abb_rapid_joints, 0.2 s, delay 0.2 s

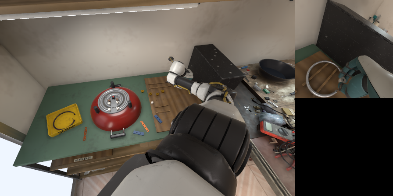R joints -10 60 71 18 -74 117, 259 -762 107, 12 -17 -98, -45 -89 10, 5, tips 15 37 123, 23 58 125, 6 56 125, -10 43 56, -22 42 51. Torso joints 455. Base. Head -51 51. Camera 38 -66 732, 40 -49 -78, -78 -63 0
MoveAbsJ [-10.3,60.0,70.6,18.5,-74.3,117.1], vmax, fine, tool0;
g_MoveTo 5.4;
Set_thumb [14.5,37.0,123.3];
Set_index [23.4,58.5,124.7];
Set_middle [5.9,56.3,124.5];
Set_ring [-10.3,43.2,56.1];
Set_little [-22.0,41.5,51.2];
Set_torso [455.0];
Set_base [0.0,0.0,0.0];
Set_head [-51.0,50.9];

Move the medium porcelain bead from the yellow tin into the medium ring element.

MoveAbsJ [-4.0,56.8,72.4,14.8,-79.9,113.2], vmax, fine, tool0;
g_MoveTo 0.0;
Set_thumb [14.6,47.6,119.5];
Set_index [22.4,53.5,123.1];
Set_middle [5.7,50.4,121.7];
Set_ring [-10.7,42.7,55.6];
Set_little [-21.5,41.5,51.2];
